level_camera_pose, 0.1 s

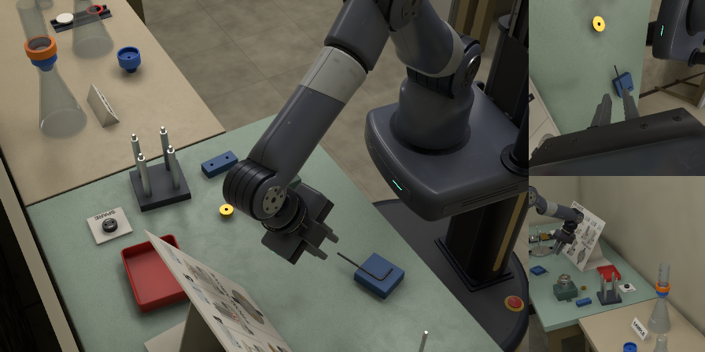R 80 889 708, 48 84 23, 57 -50 65, 22. Base. Camera 1009, -1 72 70, 100 2 0
R520722427548584523557450565022 B500500500

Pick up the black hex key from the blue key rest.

R522727428548584523557450565022
